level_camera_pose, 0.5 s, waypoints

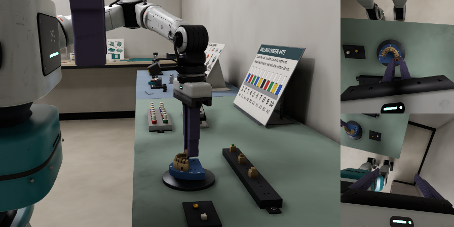R -78 14 352, 0 100 0, 17 0 -98, 128. L 45 273 766, 0 100 0, -29 0 96, 16. Base. Camera 336, 0 23 97, 100 2 0
R480503338500600500517500402128 L511568442500600500471500596016 B500500500

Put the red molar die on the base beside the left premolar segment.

L511570441500600500472500596008
